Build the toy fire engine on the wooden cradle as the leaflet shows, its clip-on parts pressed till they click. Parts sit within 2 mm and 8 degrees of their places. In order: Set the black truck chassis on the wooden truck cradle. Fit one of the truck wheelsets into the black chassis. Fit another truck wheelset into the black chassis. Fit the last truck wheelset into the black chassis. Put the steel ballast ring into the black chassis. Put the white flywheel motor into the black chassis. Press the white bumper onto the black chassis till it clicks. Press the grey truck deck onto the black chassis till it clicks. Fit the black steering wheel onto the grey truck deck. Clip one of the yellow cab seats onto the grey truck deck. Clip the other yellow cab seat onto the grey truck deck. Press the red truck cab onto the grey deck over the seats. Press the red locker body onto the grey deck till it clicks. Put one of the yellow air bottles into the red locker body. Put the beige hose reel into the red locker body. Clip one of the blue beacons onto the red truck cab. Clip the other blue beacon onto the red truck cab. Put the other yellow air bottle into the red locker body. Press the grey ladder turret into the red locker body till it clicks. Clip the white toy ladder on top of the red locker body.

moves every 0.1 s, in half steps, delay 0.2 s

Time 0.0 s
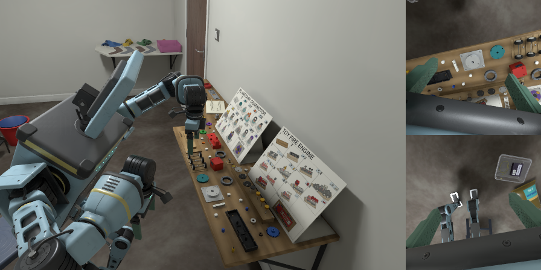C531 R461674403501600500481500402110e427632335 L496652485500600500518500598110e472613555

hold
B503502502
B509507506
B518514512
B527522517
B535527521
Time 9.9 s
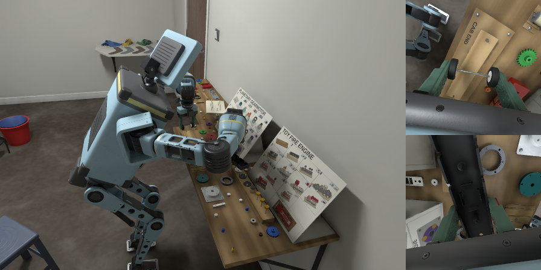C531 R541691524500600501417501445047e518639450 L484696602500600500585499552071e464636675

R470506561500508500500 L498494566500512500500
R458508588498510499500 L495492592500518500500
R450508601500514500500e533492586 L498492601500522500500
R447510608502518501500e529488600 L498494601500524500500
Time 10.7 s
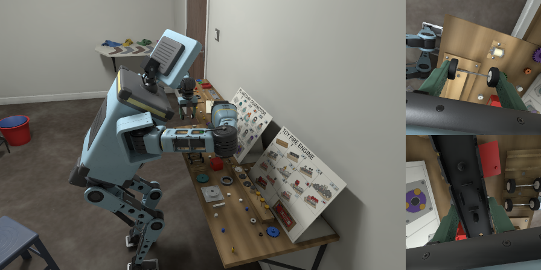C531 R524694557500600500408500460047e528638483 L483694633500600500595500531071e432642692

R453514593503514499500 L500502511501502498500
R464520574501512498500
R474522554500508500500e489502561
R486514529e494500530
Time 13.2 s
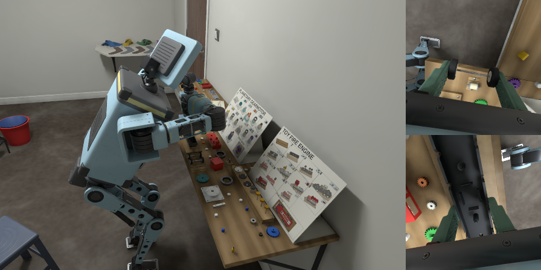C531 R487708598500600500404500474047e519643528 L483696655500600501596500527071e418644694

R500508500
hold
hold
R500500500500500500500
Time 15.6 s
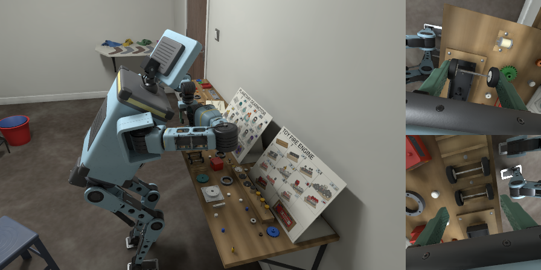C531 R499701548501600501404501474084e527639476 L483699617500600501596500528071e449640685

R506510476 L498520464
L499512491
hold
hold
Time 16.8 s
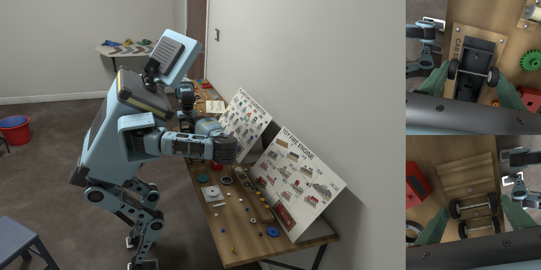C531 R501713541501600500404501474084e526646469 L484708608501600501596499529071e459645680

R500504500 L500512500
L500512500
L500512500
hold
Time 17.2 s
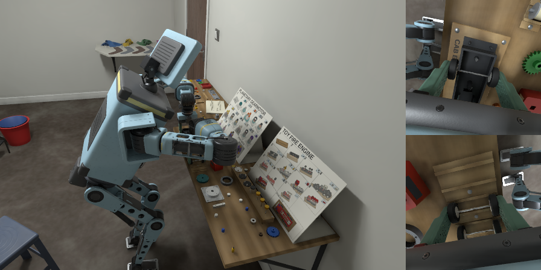C531 R501714542501600500404501474071e526647470 L484710608501600501596499529071e459646680

hold
L500500500
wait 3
L500500500500500500510
L500500500500500500509
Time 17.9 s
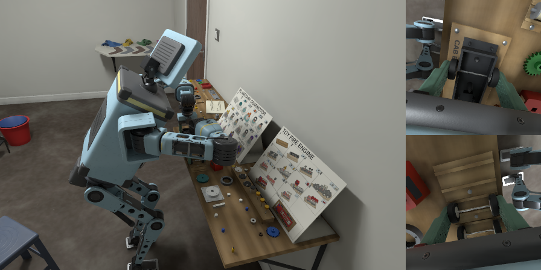C531 R501714541501600500404501474071e526647470 L484711608501600501596499529071e459647680

R500500500 L500498500
R500486500 L500476500
R500466500 L501450503
R500456500 L497450532
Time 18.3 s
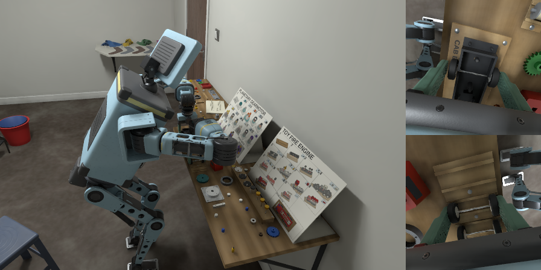C531 R501713542501600500404501474071e526646470 L484709608501600501596499529080e459645680

R499456502 L495464567
R493460525 L495476592498500499500
R487468555 L495484598498502499504
R484478578e512480588 L496490596e404500535
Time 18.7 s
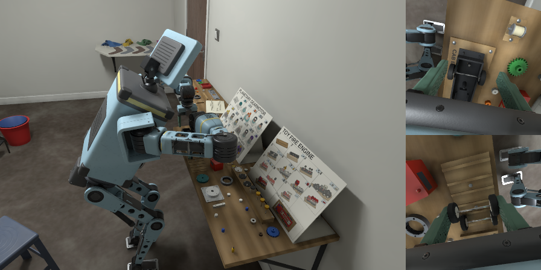C531 R500703543500600501404501474071e527641471 L483700621501600500596499528080e445643688

R483488586e508486597 L494494589
R482492588e503492595 L496502575
R482496588e497498594 L496512559
R482498588e491500592 L498510534
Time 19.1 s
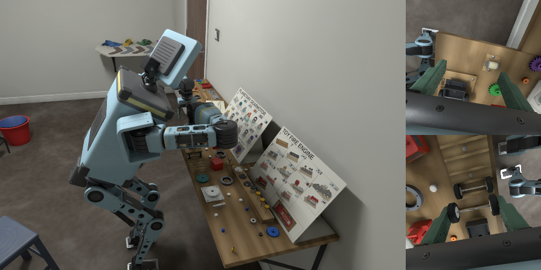C531 R496700562500600500404500474071e528638492 L481699640501600500596499528084e426644693

R480500587e486500588 L499504513
R482506582
R483516575
R489520550
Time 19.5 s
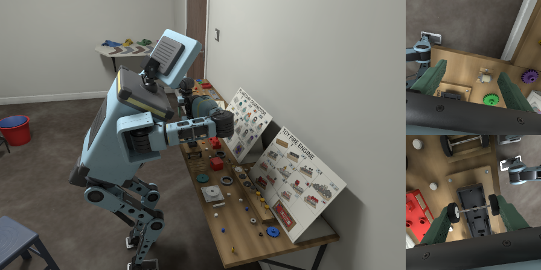C531 R492700581500600500404500474071e525638512 L481700644501600500596499528084e422644694

R497516518
R499510502
hold
R500500500
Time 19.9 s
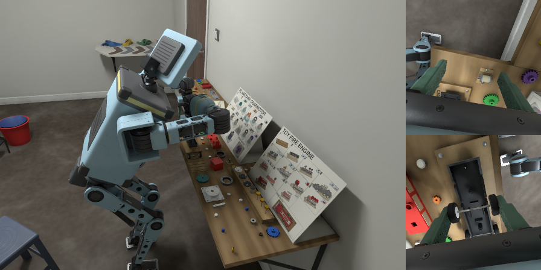C531 R490703587500600500404500474071e524641518 L481700644501600500596499528084e422644694

hold
hold
R501506498500498500500
R500514500
R500518500
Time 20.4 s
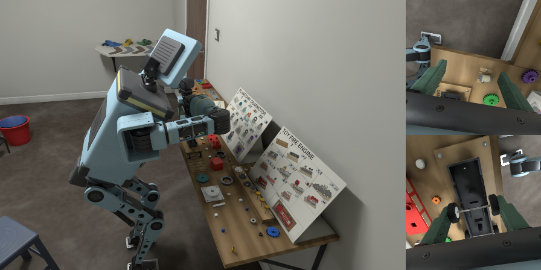C531 R490703587500600500404500473071e524641518 L481700644501600500596499528084e422644694

R500518500
R500516500
R500512500
R500510500
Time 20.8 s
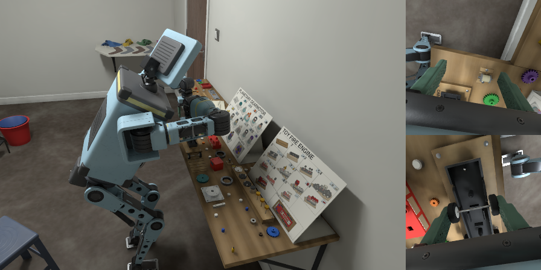C531 R490707587500600500404500473071e524643518 L481700644501600500596499528084e422644694

R500512500
R500512500
R500512500
R500508500
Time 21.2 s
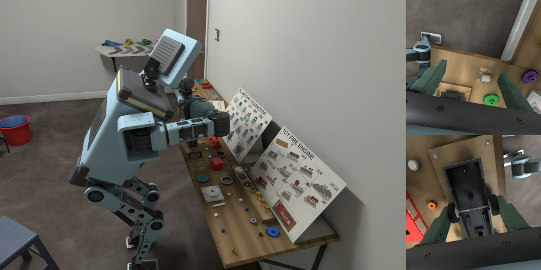C531 R490710587500600500404500473071e524645518 L481700644501600500596499528084e422644694

hold
hold
R500500500
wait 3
R500500500500500500510
R500500500500500500509
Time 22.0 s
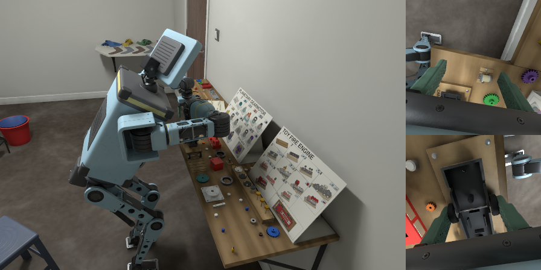C531 R490711587500600500404500473071e524645518 L481700644501600500596499528084e422644694

hold
hold
R500494500
R500466500
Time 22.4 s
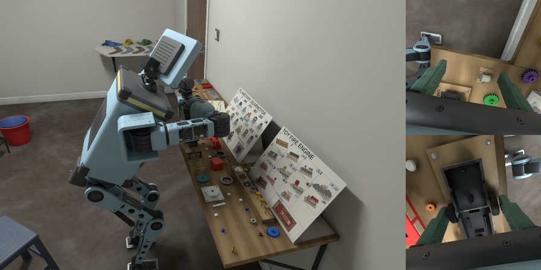C531 R490711587500600500404500473080e524645518 L481700644501600500596499528084e422644694

R504444491500502500500
R521452457500508500500
R538472421500514500500 L501500492
R549484397500518500500 L507500464
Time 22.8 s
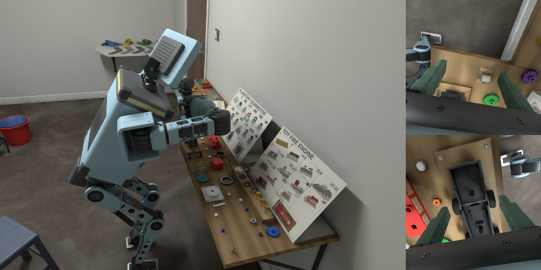C531 R492702583500600501403500475080e525640513 L481700645501600500596499528084e422644694

R552490389499522502460 L512500436
R553492388499524502460e504492369 L516500411
R552492389498524499462e493492375 L517500394
R554492390498524499500e483498373 L517500383e619484451
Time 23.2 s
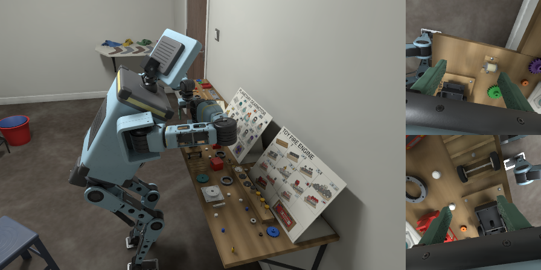C531 R503699560500600501400500491060e528639486 L484700632501600500596499528084e435643691

R554494390499524502500e470502372 L519500380e624482434
R552494389499526502500e460500376 L522498379
R552494389498526499500 L520500378499500502500
R551492391498526499500 L520500378
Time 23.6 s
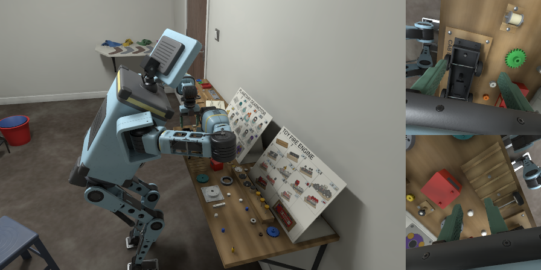C531 R515697535500600501401500511036e522639458 L488700605501600500596499528084e462640677

R554492390500528500500 L520500378500500500500
R554492388500528500500 L520500378
R554492388498526499500 L519500380e565494389
R554492390498526499500e436506436 L517502390e550492393
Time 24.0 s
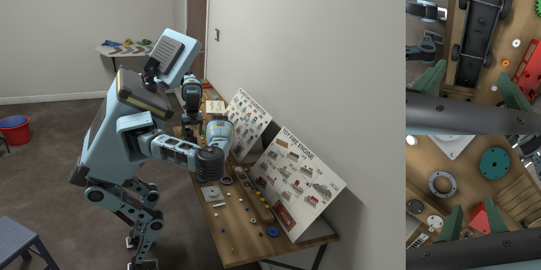C531 R527696510500600501405500531036e508641435 L493700578500600501596499528084e483640654

R549492397500526500500e442504447 L517506405
R540494417500520500500e455504463 L513512425
R529498443498514499500 L509516447
R514498471 L507512473
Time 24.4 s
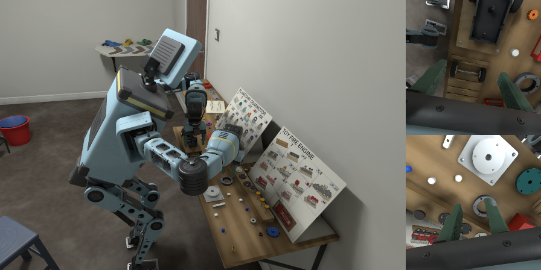C531 R538694488500600501412499548036e496643423 L496701557500600501596499528084e492639633

hold
R500500500
hold
L498504499
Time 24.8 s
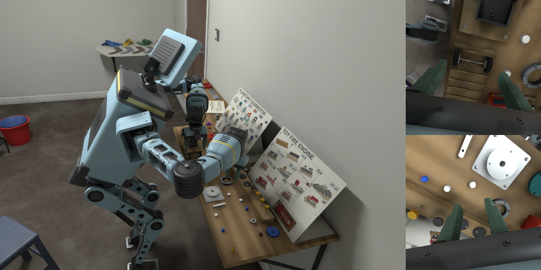C531 R540694484500600500414500550036e494643422 L497703554501600500596499528084e493640629

L498518499
L497532501
L499540502
L500540500
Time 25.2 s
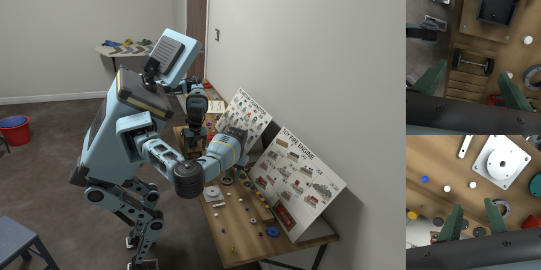C531 R540694484500600500414500550036e494643422 L497707554501600500596499528084e493643629

L500532500
L500522500
L500510500
hold
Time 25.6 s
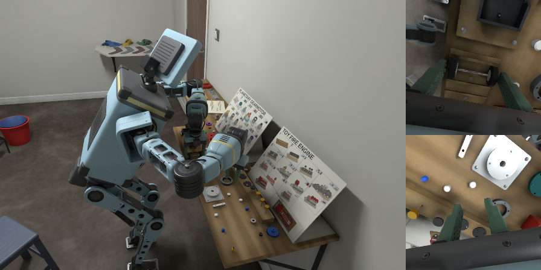C531 R540694484500600500414500550036e494643422 L497714554501600500596499528084e493647629

L500500500500500500478
hold
hold
hold
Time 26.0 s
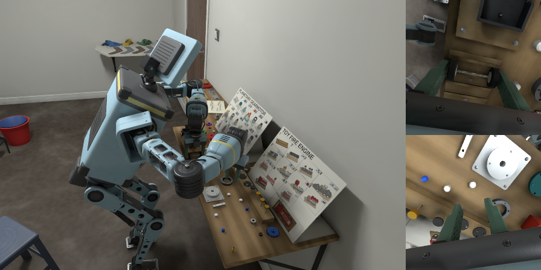C531 R540694484500600500414500550036e494643422 L497714554501600500596499528071e493647629

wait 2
R512498477500504500500 L500480500
R525496452500508500500 L500462500
R532496435500512500500 L498456499
R536498426500516500500 L498458504
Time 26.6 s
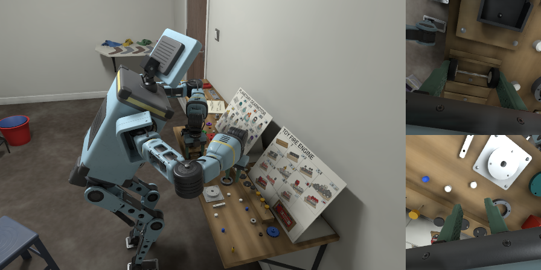C531 R541694481500600500415500552036e492644421 L497711554501600500596499528071e493645629

R538496421500518500500 L495454526
R539496419500518500500 L492456553e483468556
R539496419498518499500 L487470575e474476576
R539500419498516499500 L485490585e469492578
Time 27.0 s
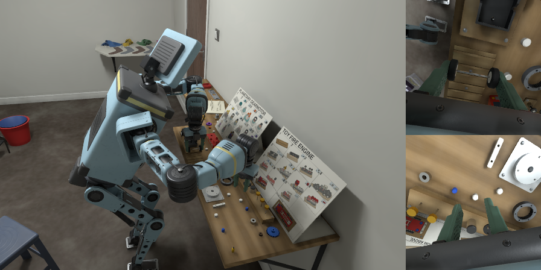C531 R549693464500600501422500562036e488645418 L496701557501600500596499528071e491639636

R538508423500516500500 L486508583e465506581
R533518434500514500500 L489520571e468514565
R519532460 L493524541e481514540
R508546486 L496520514e494512513
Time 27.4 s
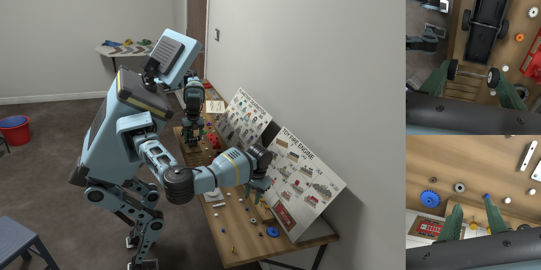C531 R558694447500600501430499571036e487645417 L493700575501600500596499528071e484640653

R501552498 L500510500e501502498
R499548502 Le501498498
R499530502 L500502500
hold
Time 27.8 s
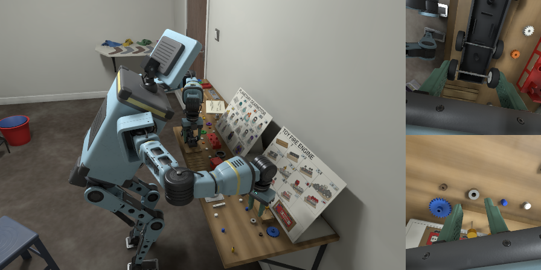C531 R559703443500600501431499573036e487647417 L492703578501600500596499528071e483641654

R500500500
hold
R500504500
R500520500 L500508500
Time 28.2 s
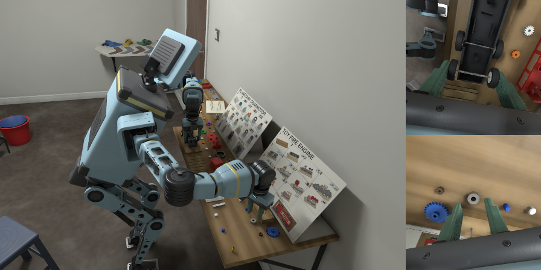C531 R559706444500600500431500573036e487647417 L492704578501600500596499528071e483641654

R500534500 L500514500
R500538500 L500518500
R499532502500502500477 L502518501
R499518502 L500516500
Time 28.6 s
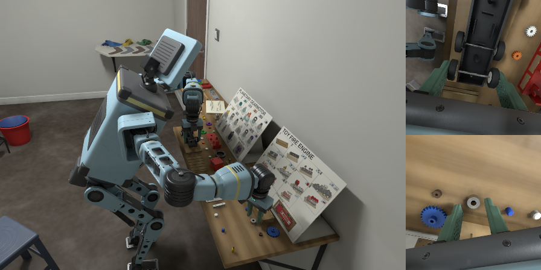C531 R559712444500600500431500573036e487648417 L492706579501600500596499528071e483643654

L500512500
R500500500 L500512500
L500512500
L500512500
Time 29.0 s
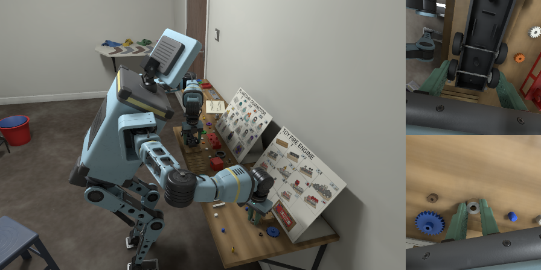C531 R559715444500600500432500573020e488649418 L492709579501600500596499528071e483645654

L500510500
R500500500500500500490 L500506500
L500504500
hold
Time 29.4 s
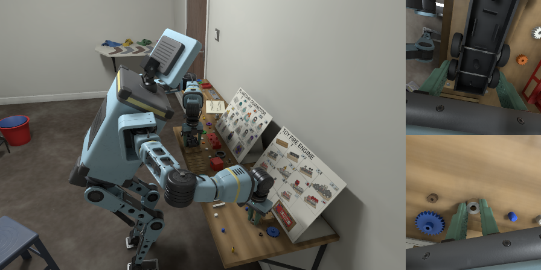C531 R559715444500600500432500573020e487649418 L492711579501600500596499528071e483646654

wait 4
L500500500
hold
hold
hold
L500500500500500500510
L500500500500500500509
hold
hold
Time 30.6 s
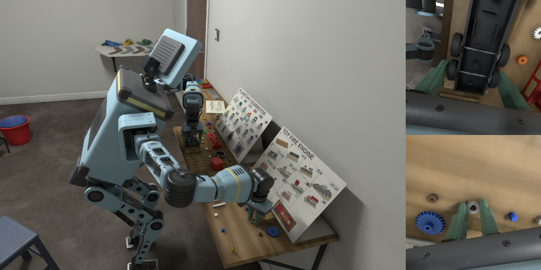C531 R559715444500600500432500573020e487649418 L492711579500600500596499528080e483646654

R500494500 L500490500
R500482500 L500464500
R500462500 L500446500
R498440499 L500450500
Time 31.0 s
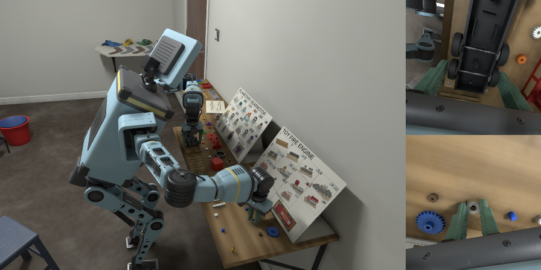C531 R559713444500600500432500573020e487649417 L492708578501600500596499528080e483644654

R498430499 L500464500
R500430500 L500482500
R502438501
R502446501
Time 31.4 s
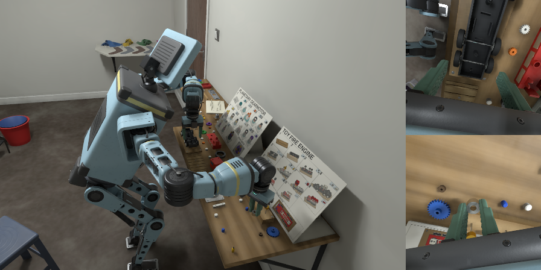C531 R559699444500600501432500573020e486646417 L492700578501600500596499528080e483640654

R500460500
R500480500
R500496500
hold
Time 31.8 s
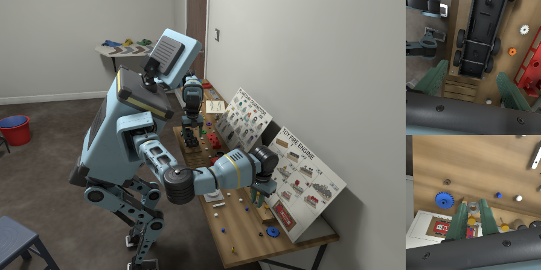C531 R559690444500600501432500573020e487645417 L492700579501600500596499528080e483640654

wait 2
B500503499
B500507497
B500512494
B500516492
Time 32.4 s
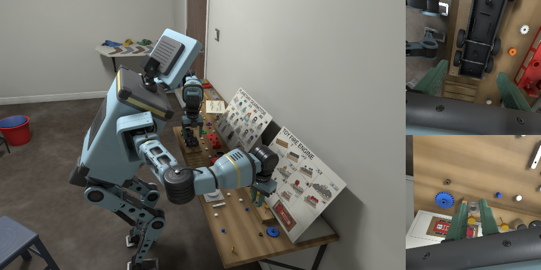C531 R559690444500600501432499573020e486645418 L492700579501600500596499528080e483640655

B500519491
B500522490
B500525488
B501528486
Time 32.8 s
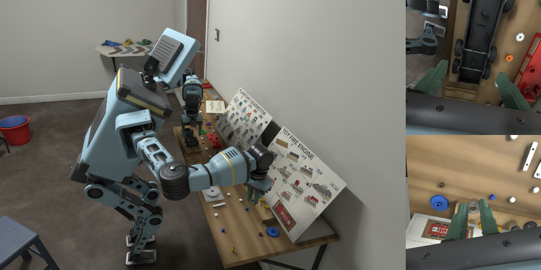C531 R554690448500600501434500575020e481645424 L491700584501600500597499525080e484640661

B501531485
B501534484
B500535484
B500536483
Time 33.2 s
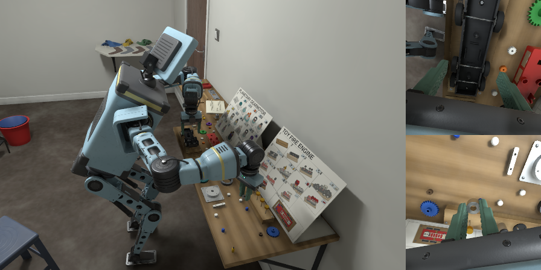C531 R547690454500600501437500578020e472645434 L490700593501600500598499521080e486640671

B501537482
B501537482
B501537482
B500537482
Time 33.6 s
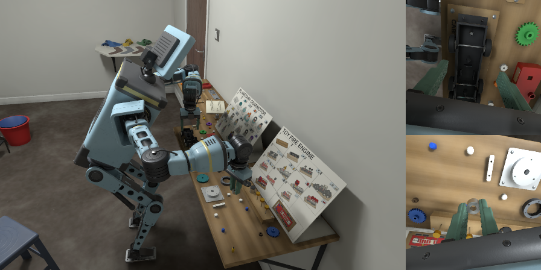C531 R538690463500600501441500581020e462645447 L488700605501600500599499516080e488640682

B500537483
B501535484
B501533484
B500530485
